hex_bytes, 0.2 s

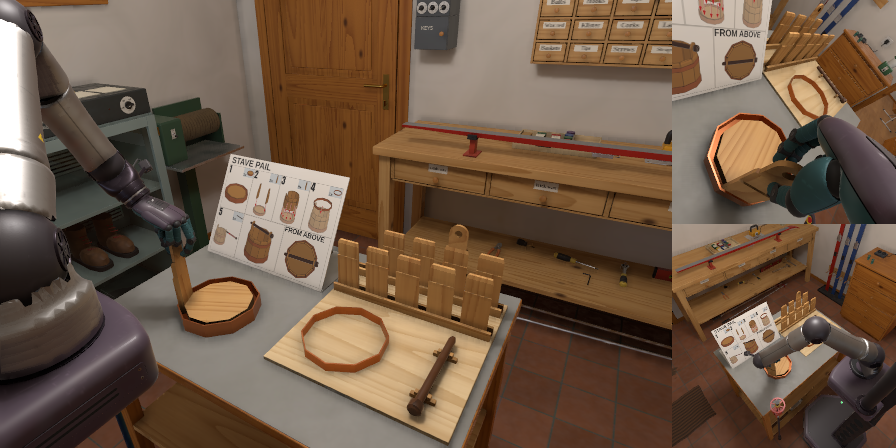R -382 498 872, 0 100 -2, 99 0 -14, 19, tips 15 29 125, 23 64 125, 6 64 126, -10 40 62, -22 39 58. Base. Camera 669, -2 46 89, 100 3 0

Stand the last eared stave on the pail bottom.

7F47F7731800800800C057FD7E57F37FE82F7FE8008187F38008018107FD7FF80F800800800
